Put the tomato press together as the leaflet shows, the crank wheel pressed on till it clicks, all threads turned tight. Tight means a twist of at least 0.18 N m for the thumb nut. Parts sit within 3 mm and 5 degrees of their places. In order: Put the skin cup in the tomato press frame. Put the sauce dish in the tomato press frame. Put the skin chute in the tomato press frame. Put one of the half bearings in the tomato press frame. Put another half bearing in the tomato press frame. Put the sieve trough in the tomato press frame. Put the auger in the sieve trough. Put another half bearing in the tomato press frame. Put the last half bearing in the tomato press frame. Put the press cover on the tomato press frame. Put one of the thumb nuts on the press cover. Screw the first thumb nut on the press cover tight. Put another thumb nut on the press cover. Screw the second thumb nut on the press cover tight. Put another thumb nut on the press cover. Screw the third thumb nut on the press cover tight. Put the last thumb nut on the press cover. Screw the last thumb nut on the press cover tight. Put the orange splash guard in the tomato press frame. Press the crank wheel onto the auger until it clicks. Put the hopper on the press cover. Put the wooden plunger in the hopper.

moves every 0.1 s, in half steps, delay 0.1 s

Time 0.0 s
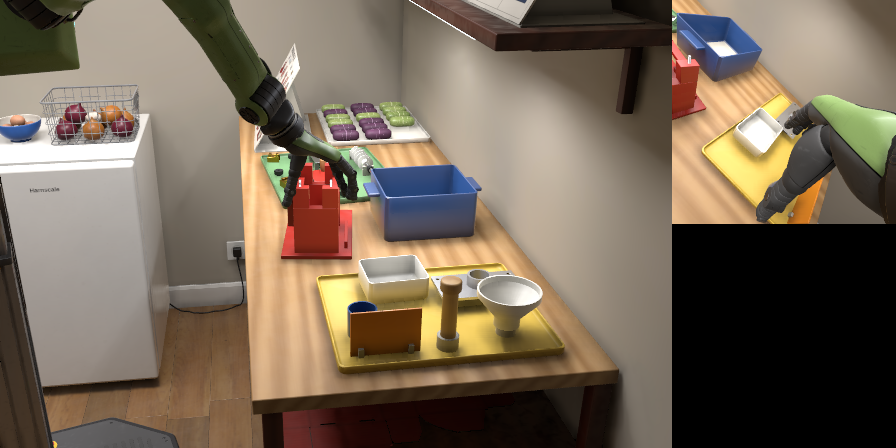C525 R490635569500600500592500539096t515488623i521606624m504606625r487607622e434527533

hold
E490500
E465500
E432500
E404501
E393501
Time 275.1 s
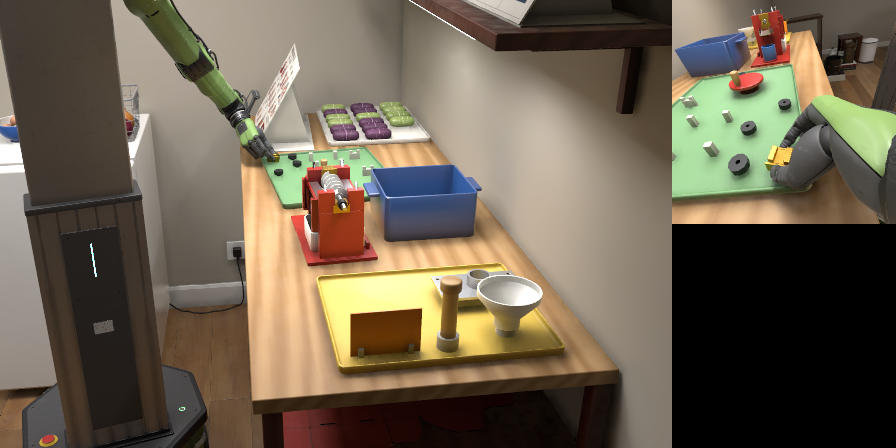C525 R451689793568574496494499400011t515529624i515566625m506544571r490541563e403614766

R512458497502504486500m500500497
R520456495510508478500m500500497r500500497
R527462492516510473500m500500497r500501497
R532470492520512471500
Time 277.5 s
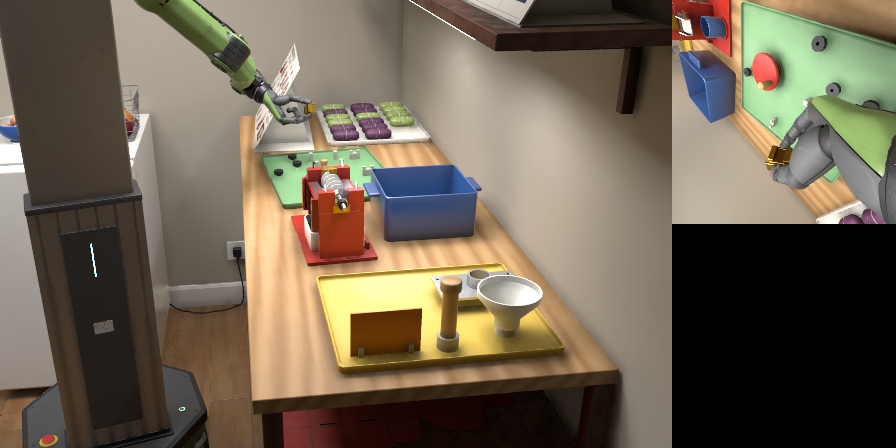C525 R479652787598486483506592460011t515530624i516566625m506545563r490543556e430603745

R508478499531506482500
R506478499534506483500
R504480500534504483500
R504480498534504483500
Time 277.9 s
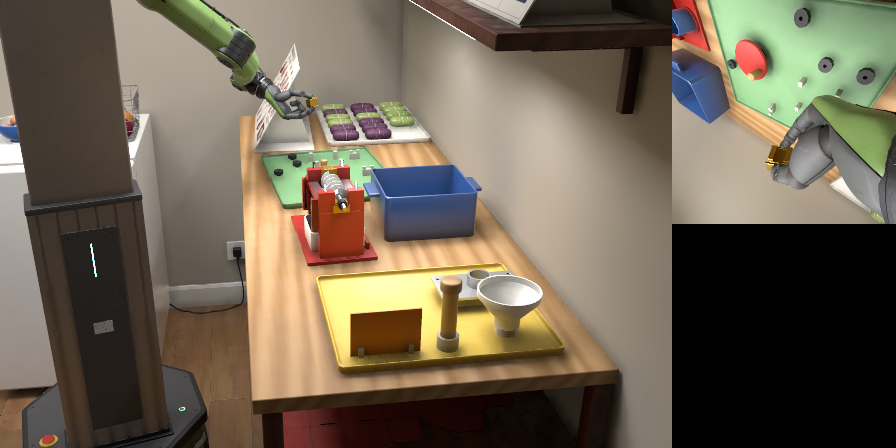C525 R481647786594478474519597486011t515530624i516566625m506545563r490543556e434599743

R504480498535504484500
R502482499535502484500
R500484500535502486500
R501484502536502488500
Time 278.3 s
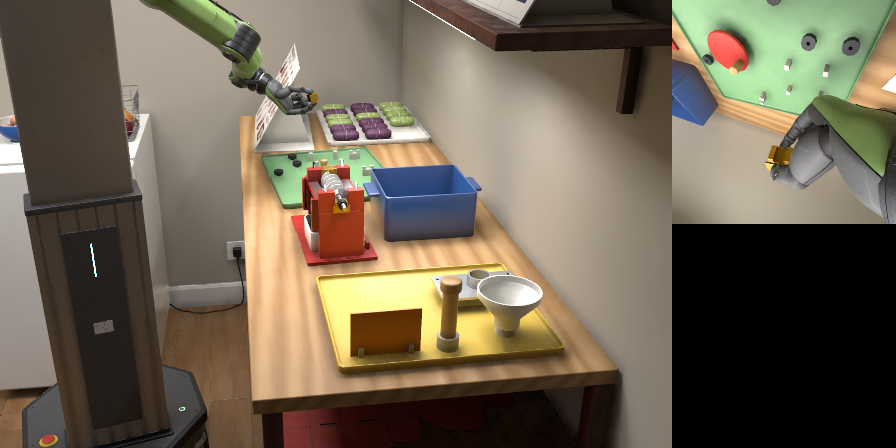C525 R481643786591476466529595510011t515530624i516566625m506545563r490543556e438595741

R499486503534502489500
R497486503534502489500
R495486502537502490500
R495488502538500492500
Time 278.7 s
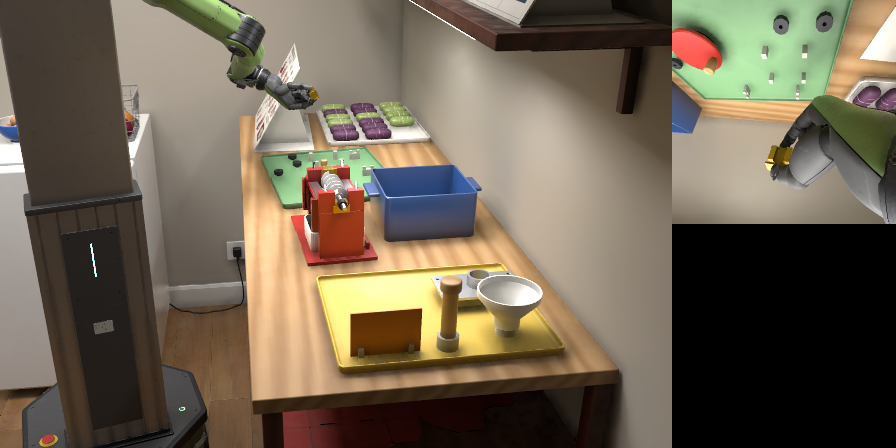C525 R481641786589478460536588531011t515530624i516566625m506545563r490543556e441591740

R493490503536500493500
R491490504537500494500
R490490507538500496500
R489492505538500496500
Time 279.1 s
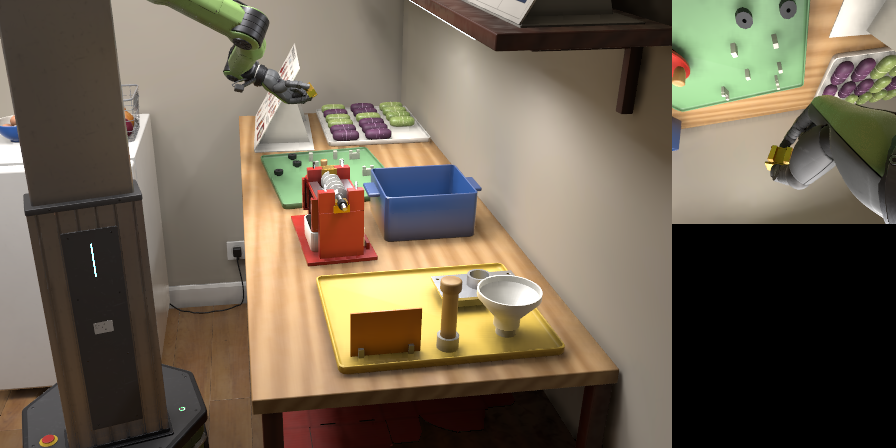C525 R479639787588488455539573556011t515530624i516566625m506545563r490543556e444586740

R487492506539500498500
R486494504538500501500
R485496505538500501500
R483496506538500502500
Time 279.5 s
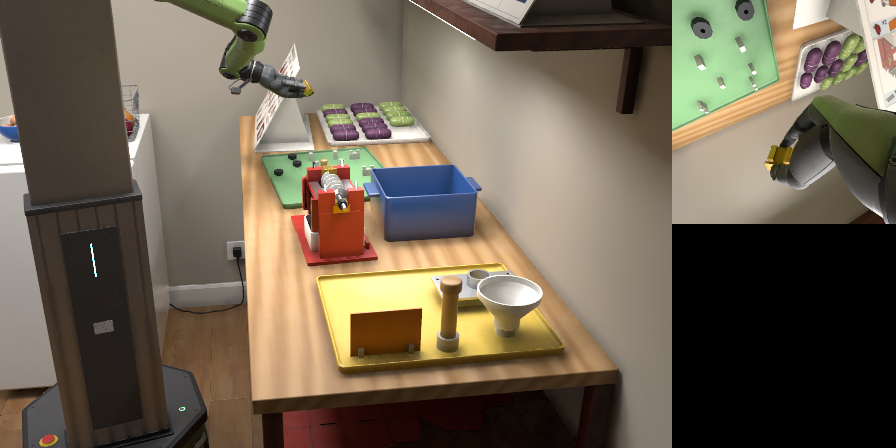C525 R476639788588500453539554574011t515530624i516566625m506545563r490543556e446581740

R481496506537498505500
R478498505536498506500
R476500506536500508500
R474502505537500510500
